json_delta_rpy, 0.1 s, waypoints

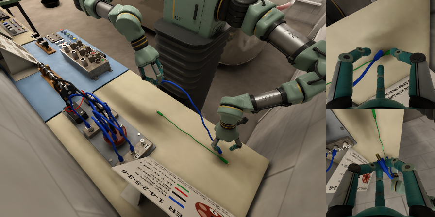R 401 102 1092, -6 50 -87, -69 60 39, 8, tips 0 -10 143, 17 10 147, -7 0 141. L 349 450 890, -2 23 -97, -10 97 23, 51, tips 0 34 146, 29 -17 147, -29 -17 147. Base. Camera 749 421 1535, -46 -38 -80, -66 75 2

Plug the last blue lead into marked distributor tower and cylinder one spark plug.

{"right": {"position": {"x": -0.1, "y": 0.6, "z": 0.0}, "rotation": {"roll": 0.1, "pitch": 0.0, "yaw": 0.0}, "grip": 0.03, "thumb": {"thumb_x": 0.0, "thumb_y": 13.9, "thumb_z": -8.7}, "index": {"index_x": -26.0, "index_y": -22.0, "index_z": -21.0}, "middle": {"middle_x": 18.0, "middle_y": 0.0, "middle_z": -10.0}}, "left": {"position": {"x": 10.8, "y": 2.8, "z": -20.0}, "rotation": {"roll": 2.6, "pitch": -0.9, "yaw": -2.6}, "grip": 0.23, "thumb": {"thumb_x": 0.0, "thumb_y": -5.5, "thumb_z": -1.0}, "index": {"index_x": -7.5, "index_y": 4.5, "index_z": -2.5}, "middle": {"middle_x": 7.5, "middle_y": 4.5, "middle_z": -2.5}}, "base": {"forward": 0.0, "left": 0.1, "turn_left": 0.0}}
